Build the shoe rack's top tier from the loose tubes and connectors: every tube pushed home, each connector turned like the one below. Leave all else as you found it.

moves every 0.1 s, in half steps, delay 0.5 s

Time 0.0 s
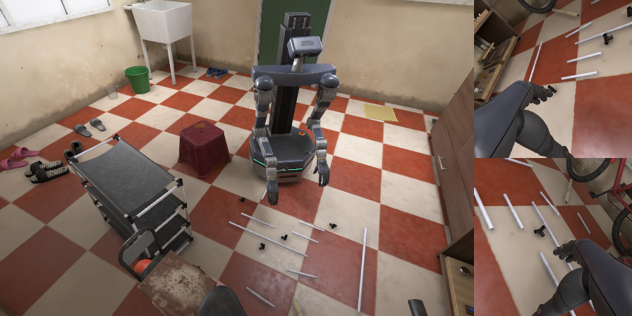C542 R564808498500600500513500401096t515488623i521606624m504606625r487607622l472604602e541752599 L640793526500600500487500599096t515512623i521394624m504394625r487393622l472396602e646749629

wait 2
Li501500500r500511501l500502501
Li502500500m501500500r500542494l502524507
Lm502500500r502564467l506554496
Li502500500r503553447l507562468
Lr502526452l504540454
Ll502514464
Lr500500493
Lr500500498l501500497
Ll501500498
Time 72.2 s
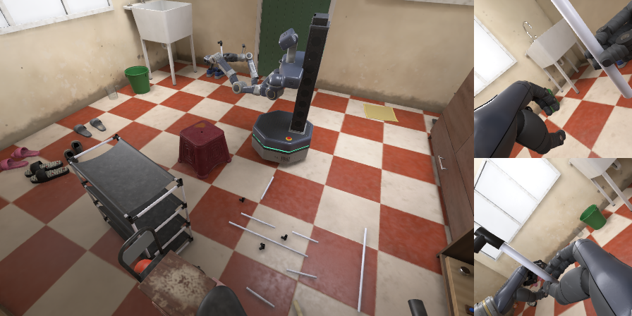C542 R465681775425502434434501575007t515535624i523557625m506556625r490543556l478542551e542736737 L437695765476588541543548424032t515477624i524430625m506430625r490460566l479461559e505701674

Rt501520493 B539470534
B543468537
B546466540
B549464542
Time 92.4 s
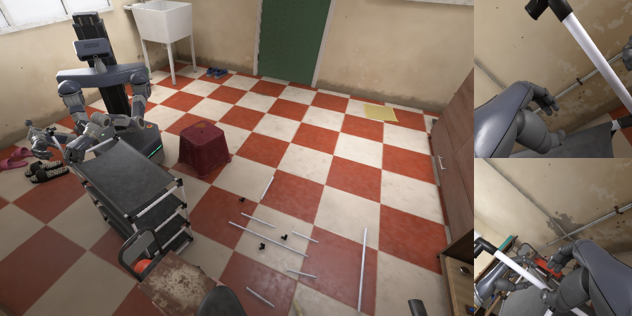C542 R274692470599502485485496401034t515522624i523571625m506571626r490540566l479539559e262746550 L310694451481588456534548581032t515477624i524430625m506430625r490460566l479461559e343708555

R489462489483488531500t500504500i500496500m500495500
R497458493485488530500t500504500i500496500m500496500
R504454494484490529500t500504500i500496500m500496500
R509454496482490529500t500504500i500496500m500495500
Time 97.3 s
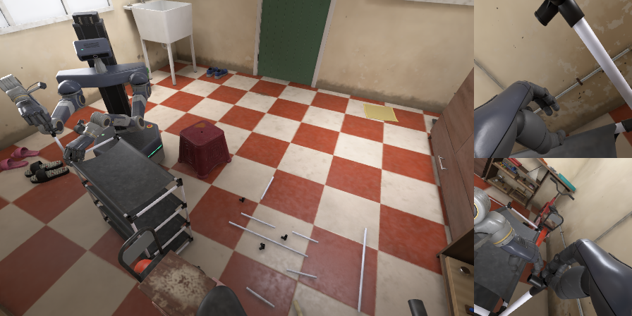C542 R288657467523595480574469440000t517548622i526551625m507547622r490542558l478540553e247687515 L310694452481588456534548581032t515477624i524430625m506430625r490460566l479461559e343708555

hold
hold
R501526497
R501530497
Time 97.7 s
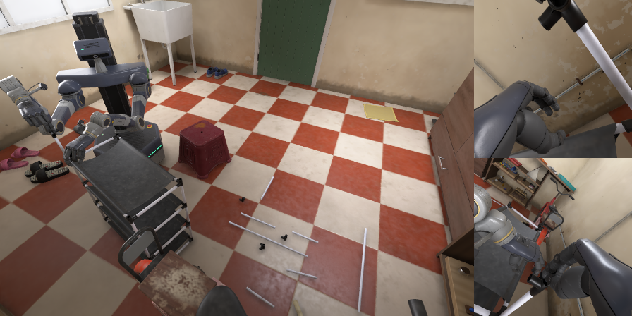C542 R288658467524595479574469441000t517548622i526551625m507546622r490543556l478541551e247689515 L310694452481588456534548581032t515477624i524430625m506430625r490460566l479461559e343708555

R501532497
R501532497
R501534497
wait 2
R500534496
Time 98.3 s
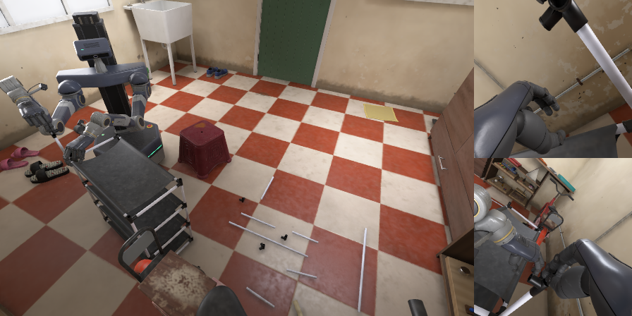C542 R288658467524595479574468441000t517548622i526551625m507546622r490543556l478541551e247689515 L310694452481588456534548581032t515477624i524430625m506430625r490460566l479461559e343708555

Ri495488494m498491496 L500494500
R500530496t500510495i496495497m499498499r500499502l500499501 L503456501t501495499i499503499m500502499r500500499
R500526496t499491501i498511501m500512502r500497504l501499503 L509424507502496499500t500498500i500502500m500502500r499500500
R499522498t498477503i500516501m501517503r500498508l501498507 L538440532505484496500t501494499i499503499m500503499r500500499
R499518498t498474504i500515500m501522504r500499507l501499505 L567480556508472494500t501489498i499505499m500505499r500500497l500500498
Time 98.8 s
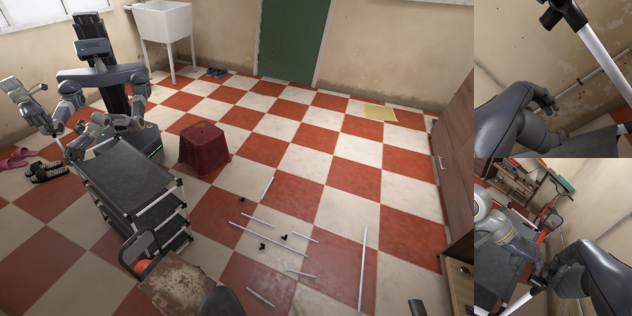C542 R288658468524595479574468441000t517548622i526551625m507546622r490543556l478541551e247689515 L310694452481588456534548581032t515477624i524430625m506430625r490460566l479461559e343708555

R502512499t498474504i499511499m500523505 L582500565508466494500t500502500i500499500m500499500r500500501l500500501
R500506500t498475504m499512502r500500502l500500502 L586500568509464492500t500498500i500501500m500501500r500500501l500499500
R500504500t499477503i499502500m499503500r500500502 L586500568509464492500t499507501i501497501m500498501l500500501
R500504500t499478502m500498500l500500502 L583500567510464493500m500499501
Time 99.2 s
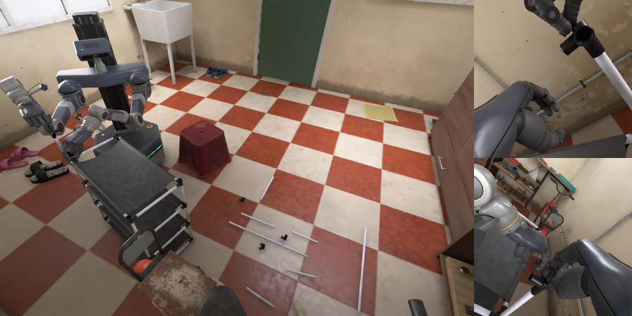C542 R288659467523595480574469441000t517549620i524557626m506550621r490541559l478540553e247689515 L312684453483588456532547582028t515474624i524432625m506431625r490460566l479461559e343702554

R500502500t500480502 L583502567512464493500
R498500501t500482502 L583502567512464493500
R498498501t501485502 L585502566509464492500
R498494501 L586500568509464492500
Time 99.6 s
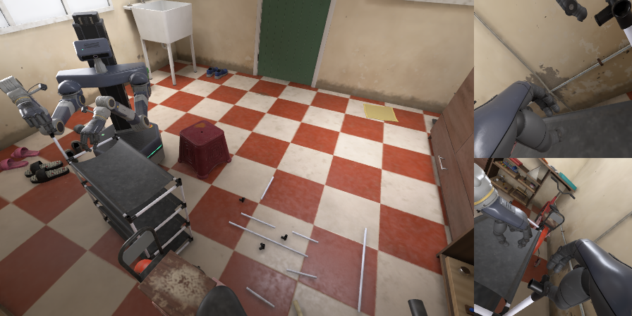C542 R288658467523595481574470440022t515533622i524570625m506572625r490540565l479539557e247689515 L328683465496591458515542590024t515471623i523433625m506433624r490460566l479461559e350707556

R499488503 L586500568512464493500
R499480503t500492501 L585500566512464493500e541494515
R501476502t499496501 L585502566511466491500
R501476502t500506500 L584502564509466492500
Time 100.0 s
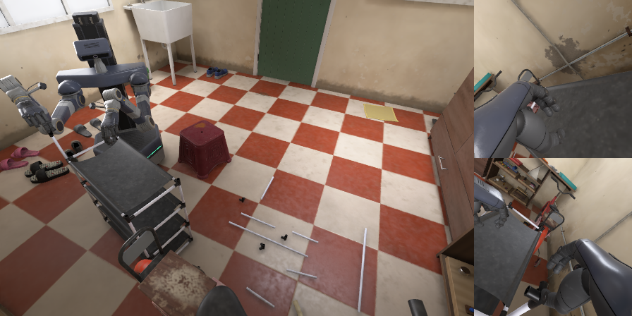C542 R288657467523595481574470440035t515520624i523570626m506570625r490540566l479539559e247687515 L348683482513594467489534593028t515475624i524432625m506432625r490460566l478461559e358710559

R499480503t500511499 L575500557510468493500
R499484503t500511499 L565498550508472494500e498506501
R498486505t500508499 L562498549507474495500e447526483
R496488511 L571504554508470494500e435526480
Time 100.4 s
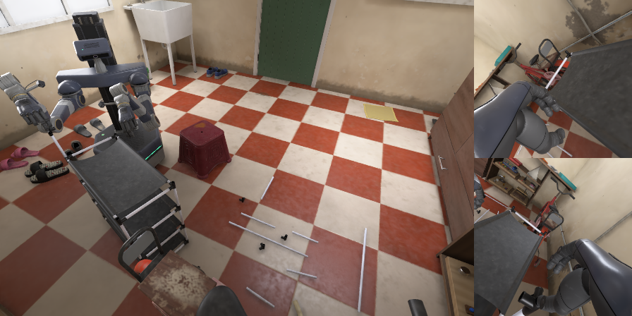C542 R288654467523596481574471440045t515511625i523570626m506570625r490540566l479539559e247684516 L367683497525595479466529590028t515475624i524432625m506432625r490460566l478461559e365709562

R494488516 L581504561511466491500e464518492
R493492520 L585502566511466491500e487510499
R495494524 L585502566511464491500e491508499
R493496525 L586502563511464491500e491508499
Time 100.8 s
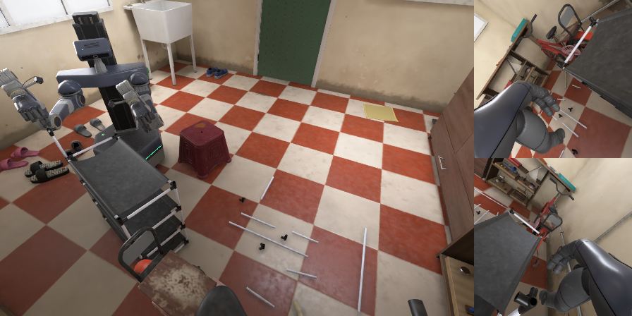C542 R288650467523596481574471440035t515521625i523570626m506570625r490540566l479539559e247680516 L383683510533594491448526581028t515475624i524432625m506432625r490460566l478461559e371710564

R492496523 L586502563509464492500e488502497
R492496523 L587500565509466492500e488500497
R491498525e487504499 L587500565511466491500e489496496
R491498525e480502498 L588500564511464491500e498494496
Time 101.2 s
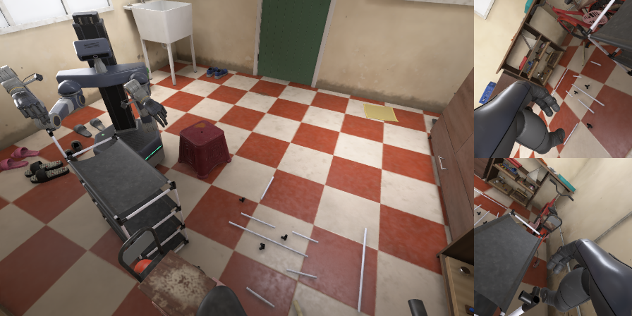C542 R286648471523596481574470440032t515523624i523570626m506570625r490540566l479539559e246679516 L401684524537593507430523568028t515475624i524432625m506432625r490460566l478461559e362714562

R492498523e482502499 L588502563511464491500e522496506
R492496523e491502499 L588502564511466491500
R493494525e491500499 L589502566509466492500
R491496525e482498499 L588502564509464492500
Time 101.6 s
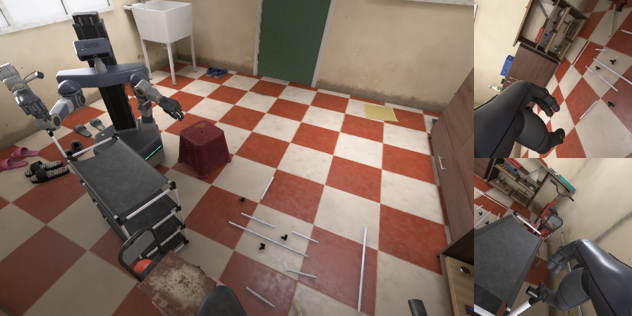C542 R285648475523596481574470440032t515523624i523570626m506570625r490540566l479539559e246680516 L417684537538590521417523551028t515475624i524432625m506432625r490460566l478461559e360714561

R492498521e471498499 L576500557508470492500
R497498512 L542500532504484494500
hold
hold
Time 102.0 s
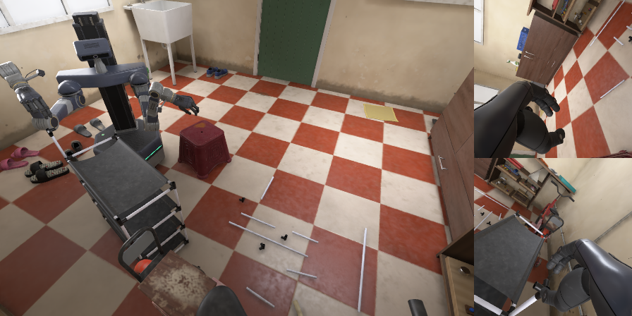C542 R283647481523595481574470440032t515523624i523570626m506570625r490540566l479539559e243680515 L439684553534585540407524527028t515475624i524432625m506432625r490460566l478461559e365712562

R498500501 L498498501
hold
hold
R498500501 L498498501
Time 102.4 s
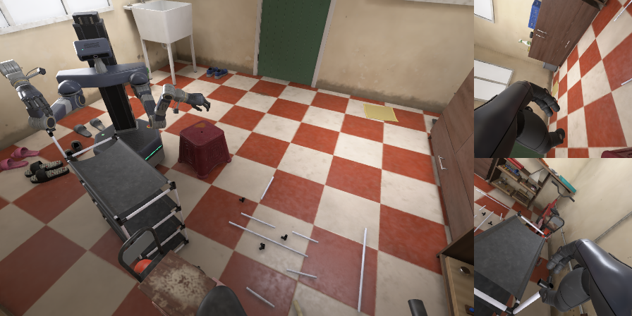C542 R282647484523596481574470440032t515523624i523570626m506570625r490540566l479539559e238680515 L451685563529582550404527511028t515475624i524432625m506432625r490460566l478461559e374711567

R496500502
hold
hold
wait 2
B497503499
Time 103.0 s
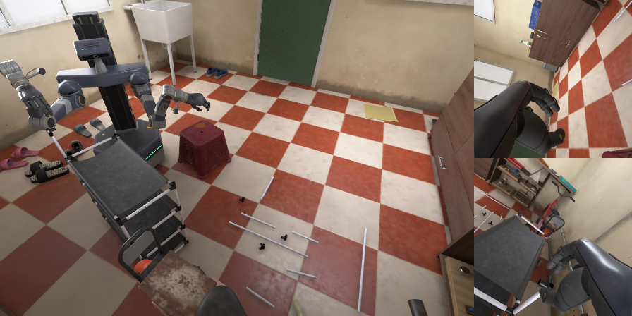C542 R282647484523596481574471440032t515523624i523570626m506570625r490540566l479539559e238680515 L451684563530582550405528511028t515475624i524432625m506432625r490460566l478461559e374711567

B493507496
B489511494
B485515492
B481518490
R501498502 B477522487
B473526485
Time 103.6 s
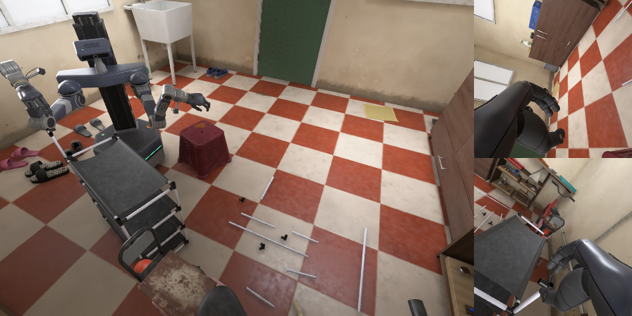C542 R282647484523596481574471440032t515523624i523570626m506570625r490540566l479539559e238680516 L451684563530582550405528512028t515475624i524432625m506432625r490460566l478461559e374711567

B470530484
B467533482
L500500500 B464536480
B461539478
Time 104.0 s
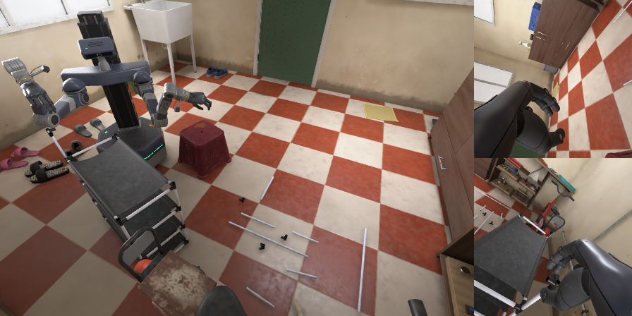C542 R282647492522596481573471438032t515523624i523570626m506570625r490540566l479539559e239680525 L453684567531582549405528514028t515475624i524432625m506432625r490460566l478461559e376711573

B458542477
B456544476
B454546475
B452548474
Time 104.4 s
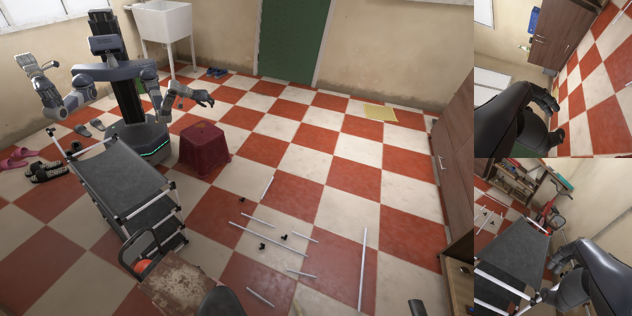C542 R283647509521596480570471435032t515523624i523570626m506570625r490540566l479539559e242680544 L457684575533582547406528518028t515475624i524432625m506432625r490460566l478461559e381711585

B451550473
B450551472
B449551472
B448552472
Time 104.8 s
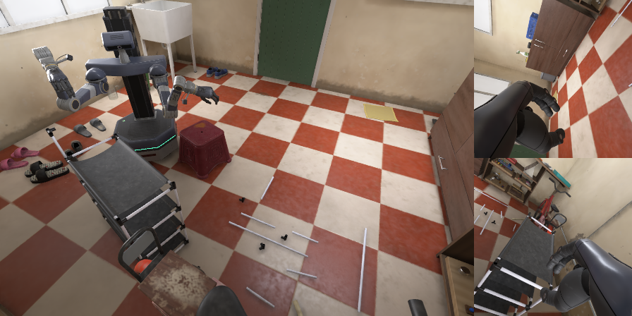C542 R285647529520596478566470431032t515523624i523570626m506570625r490540566l479539559e247680570 L463684585536582545407528524028t515475624i524432625m506432625r490460566l478461559e388711601

B448552471
B449552471
B450551472
B450551473
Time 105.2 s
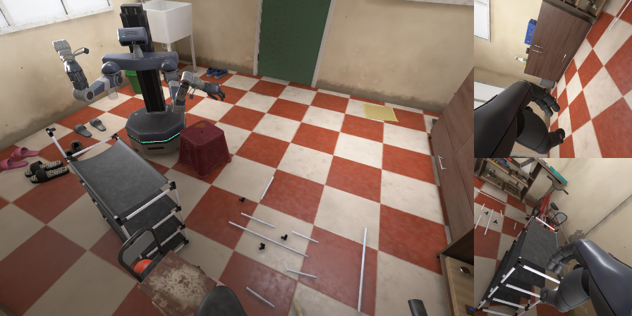C542 R290647560518596477559470425032t515523624i523570626m506570625r490540566l479539559e255680600 L473684599540582542410528533028t515475624i524432625m506432625r490460566l478461559e399711620

B451550473
B452548474
B454546475
B457543476
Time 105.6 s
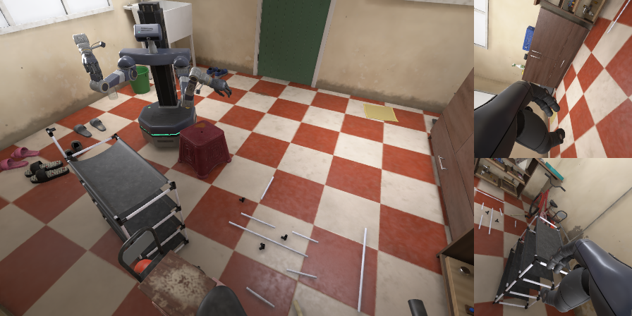C542 R298647588516596475552470420032t515523624i523570626m506570625r490540566l479539559e267680632 L484684611544582538413528540028t515475624i524432625m506432625r490460566l478461559e411711639

B459541477
B461539478
B464536480
B467532482
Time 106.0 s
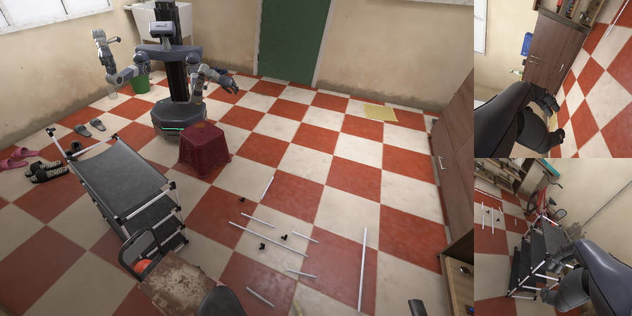C542 R308647615514596474545470416032t515523624i523570626m506570625r490540566l479539559e281680660 L495684622547582534416528547028t515475624i524432625m506432625r490460566l478461559e425711655

B471529484
B474526486
B478522488
B481518490
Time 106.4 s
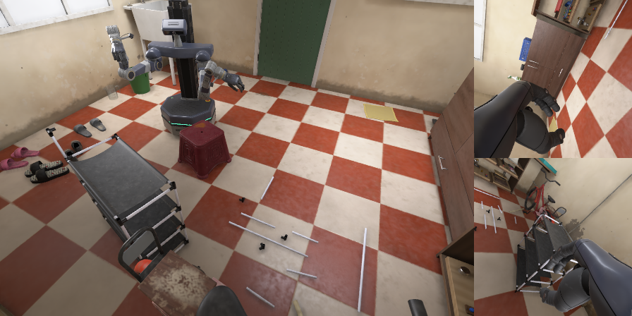C542 R317647634512596473540471413032t515523624i523570626m506570625r490540566l479539559e294680684 L504685629549582531420528553028t515475624i524432625m506432625r490460566l478461559e438711669

B485514492
B490510494
B494506496
hold
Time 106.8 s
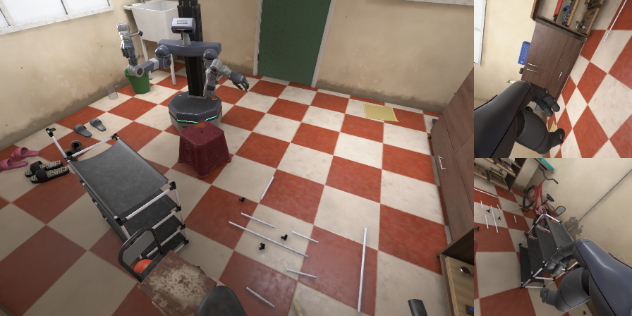C542 R326647650510596472535470411032t515523624i523570626m506570625r490540566l479539559e304680700 L512684635550582528423528557028t515475624i524432625m506432625r490460566l478461559e447711677

B500504501
B500510502
B499518502
B499525502
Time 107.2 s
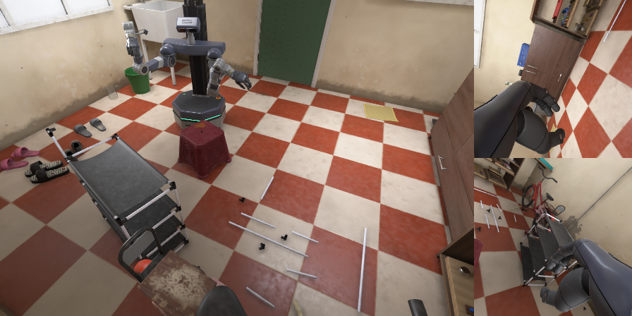C542 R331647658510596472533470410032t515523624i523570626m506570625r490540566l479539559e310680708 L516684638551582527424528559028t515475624i524432625m506432625r490460566l478461559e452711682

B499531503
B499537504
B499543505
B499548505
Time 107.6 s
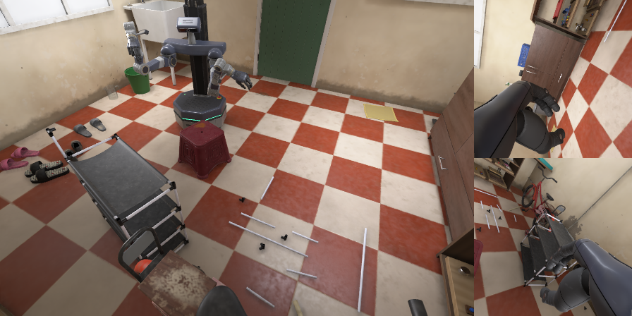C542 R333647659510596472532470410032t515523624i523570626m506570625r490540566l479539559e312680708 L518684638551581527424528559028t515475624i524432625m506432625r490460566l478461559e455711682

B498553505
B498557506
B498561507
B498564507
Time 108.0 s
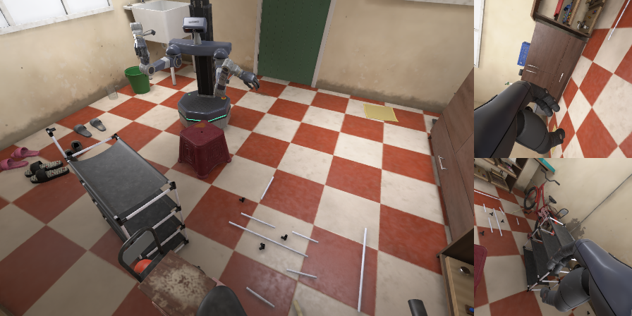C542 R347647656510596472533470410032t515523624i523570626m506570625r490540566l479539559e326680705 L533684638551582527424528559028t515475624i524432625m506432625r490460566l478461559e469711680

B498567507
B497570507
B497571507
B498572508
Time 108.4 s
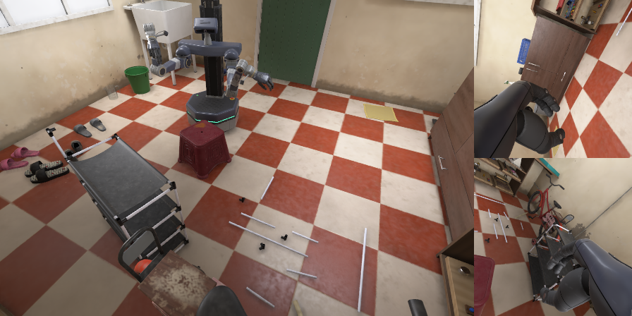C542 R372647652510596472535470411032t515523624i523570626m506570625r490540566l479539559e350680701 L558684636550582528423528557028t515475624i524432625m506432625r490460566l478461559e493711678

B498572508
B498571508
B497570507
B497568507
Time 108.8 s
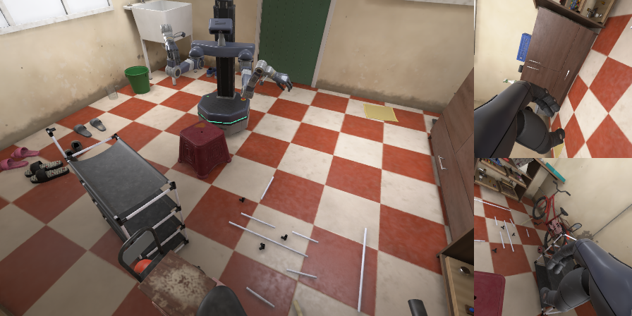C542 R399647647511596473537470412032t515523624i523570626m506570625r490540566l479539559e381680695 L586684636550582529422528556028t515475624i524432625m506432625r490460566l478461559e524711676

B498566507
B498562507
B498558506
B498554506
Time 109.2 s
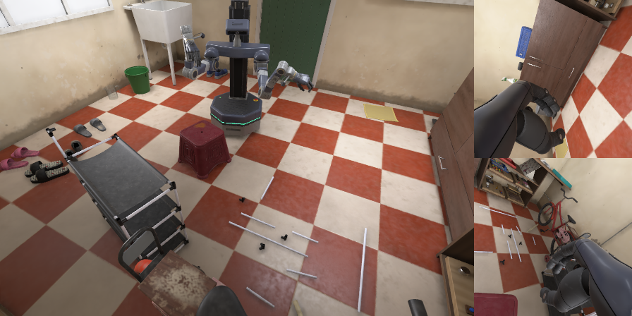C542 R438647642511596473539471413032t515523624i523570626m506570625r490540566l479539559e414680690 L625685635549582531420528554028t515475624i524432625m506432625r490460566l478461559e558711674

B499550505
B499545505
B499539504
B499533503
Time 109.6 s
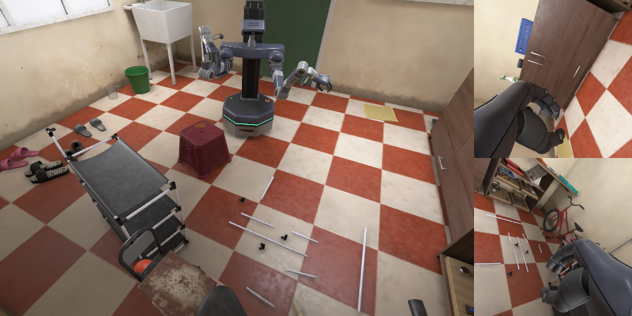C542 R467647639512596473541471413032t515523624i523570626m506570625r490540566l479539559e445680686 L653684636548582531419528552028t515475624i524432625m506432625r490460566l478461559e589711673

B499526503
B499520502
B500513501
B500506500
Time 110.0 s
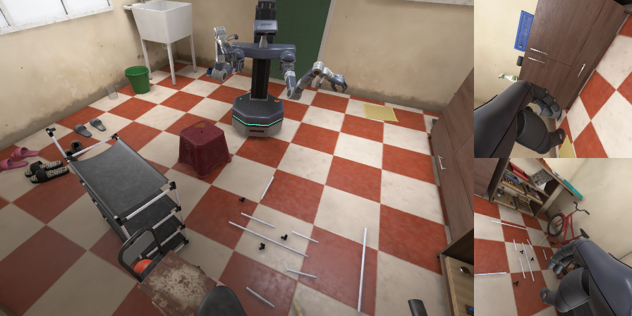C542 R492647637512596473542471414032t515523624i523570626m506570625r490540566l479539559e468680683 L679685636548582532418528551028t515475624i524432625m506432625r490460566l478461559e613711673

B500503499
B502505495
B504511489
B505517484
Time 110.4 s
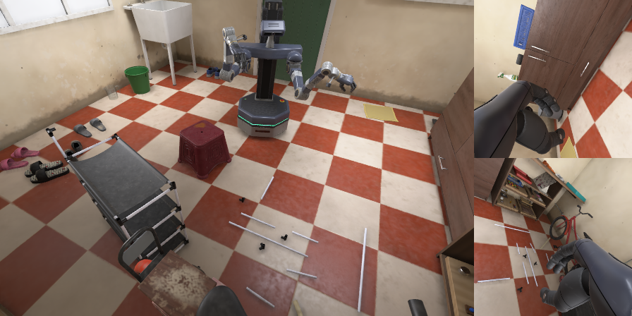C542 R508647636513596473543471415032t515523624i523570626m506570625r490540566l479539559e481680682 L695685637547582533418528550028t515475624i524432625m506432625r490460566l478461559e626711673

B507523479
B509527475
B511532470
B512536465
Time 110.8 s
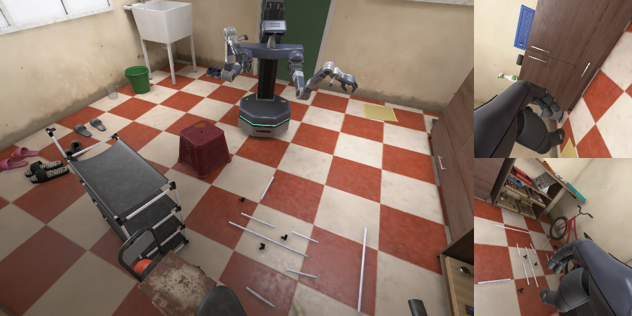C542 R509647636513596473542470414032t515523624i523570626m506570625r490540566l479539559e483680682 L696684636548582532418528550028t515475624i524432625m506432625r490460566l478461559e628711672

B514541460
B516545457
B517548453
B519552450
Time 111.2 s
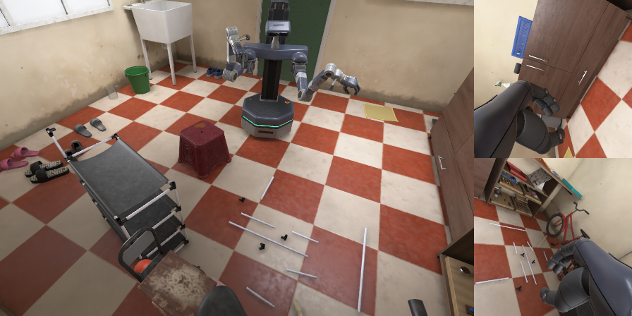C542 R510647636511596473537470412032t515523624i523570626m506570625r490540566l479539559e487680684 L697684625550582529421528555028t515475624i524432625m506432625r490460566l478461559e631711665

B520555446
B521558443
B522561441
B524564439
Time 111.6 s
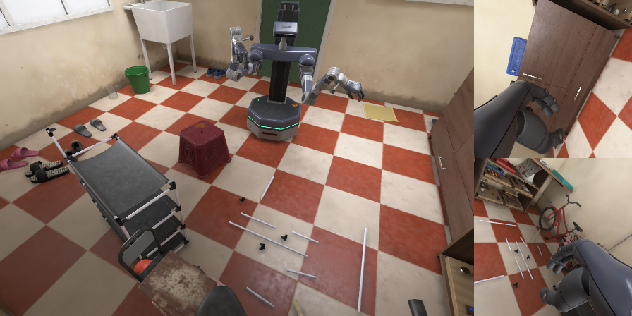C542 R512647636508596472528470409032t515523624i523570626m506570625r490540566l479539559e495680686 L696684606552582524427528563028t515475624i524432625m506432625r490460566l478461559e635711650

B525565436
B525566434
B525568434
B525569434
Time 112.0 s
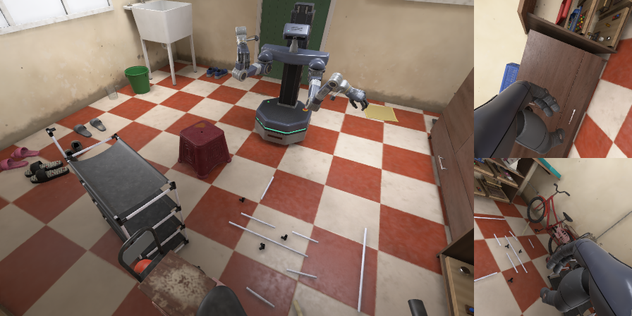C542 R515647635503596471511470405032t515523624i523570626m506570625r490540566l479539559e506680688 L691684573556582515440528575028t515475624i524432625m506432625r490460566l478461559e638711630

B526569433
B526569432
B526568433
B526567434
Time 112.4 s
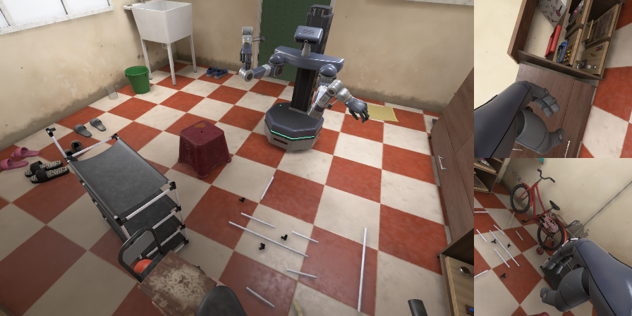C542 R517647634497596471493471405032t515523624i523570626m506570625r490540566l479539559e519680688 L678685540558582504456528585028t515475624i524432625m506432625r490460566l478461559e638711605

B525566436
B524565437
B523563439
B522560441
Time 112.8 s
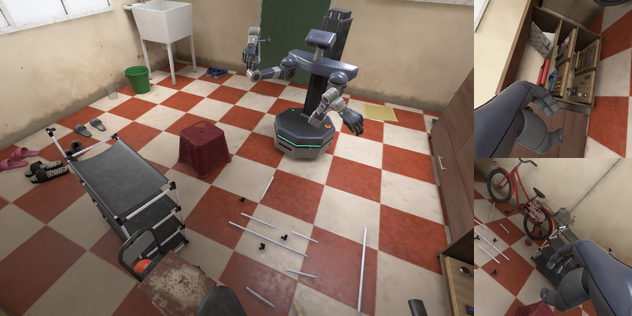C542 R521647633491596472473470408032t515523624i523570626m506570625r490540566l479539559e533680685 L659684507557582492474528592028t515475624i524432625m506432625r490460566l478461559e632711580

B521558444
B520555447
B518551450
B517547454
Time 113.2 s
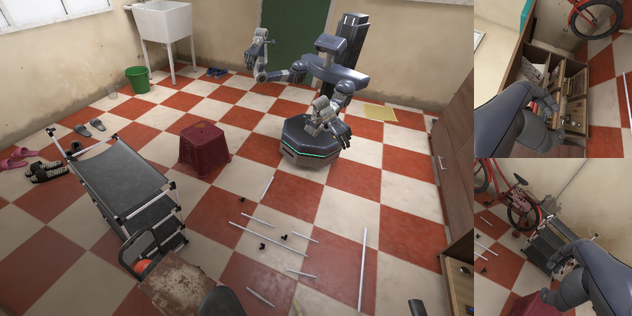C542 R523647631486596474456471415032t515523624i523570626m506570625r490540566l479539559e545680680 L633685480554582481493528596028t515475624i524432625m506432625r490460566l478461559e622711557

B515544458
B514540462
B512535466
B510530470
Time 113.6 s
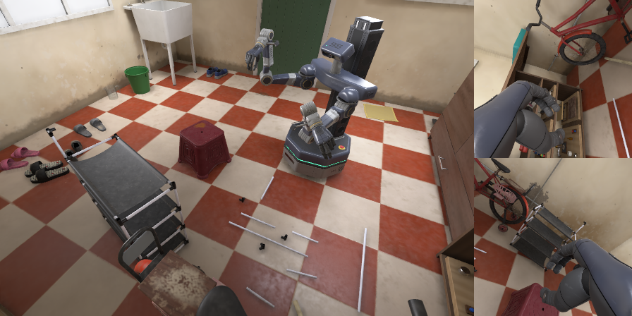C542 R524647629482596477443470423032t515523624i523570626m506570625r490540566l479539559e555680673 L610684463551582472507528596028t515475624i524432625m506432625r490460566l478461559e609711539

B508525475
B507521480
B505516485
B503510490
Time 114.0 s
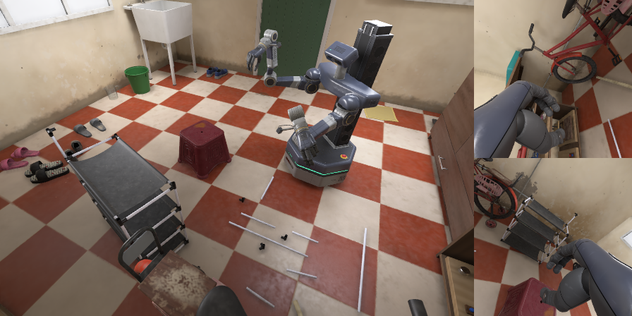C542 R526647627479596480432471433032t515523624i523570626m506570625r490540566l479539559e562680667 L586685450546582465522528594028t515475624i524432625m506432625r490460566l478461559e598711527

B501504496
hold
hold
hold
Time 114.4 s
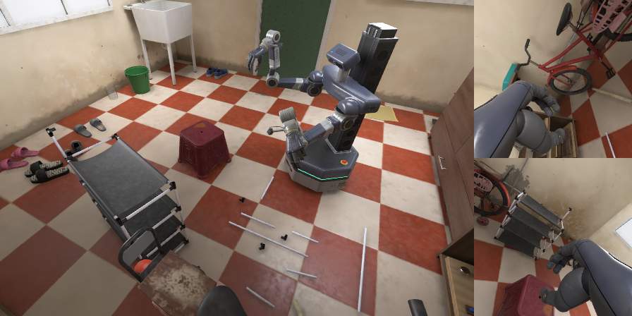C542 R526647626477596481427471438032t515523624i523570626m506570625r490540566l479539559e565680663 L572685445543582462529528592028t515475624i524432625m506432625r490460566l478461559e590711520

hold
L519540498503502503500
L536580498508504508500
L542596497508504509500
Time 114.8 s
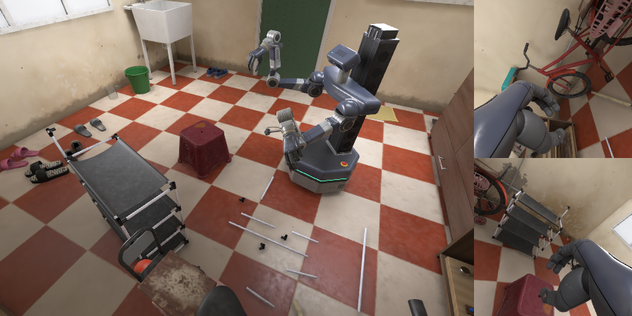C542 R526647626477596482426471439032t515523624i523570626m506570625r490540566l479539559e566680662 L569684444542582461531528591028t515475624i524432625m506432625r490460566l478461559e588711519

L543594499508504509500
L543594499509504507500
L540594498509504507500
L540594498510502509500
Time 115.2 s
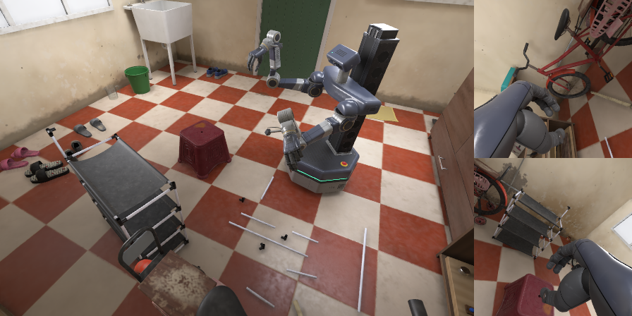C542 R526647626477596482426470439032t515523624i523570626m506570625r490540566l479539559e566680662 L570688444541582461531527591028t515475624i524432625m506432625r490460566l478461559e589714519

L542594497508502509500
L542594497508504508500
L542594497509504507500
L540594498510504509500
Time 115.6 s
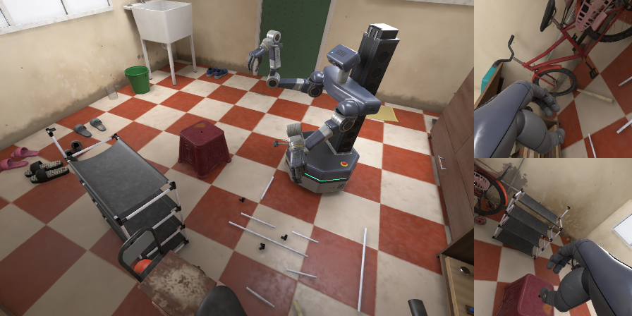C542 R526647626477596482426471439032t515523624i523570626m506570625r490540566l479539559e566680662 L579709444535587466533523592028t515475624i524432625m506432625r490460566l478461559e597730523

L540594498508504509500
L542594497508504509500
L542594497508504509500
L542594497508504509500
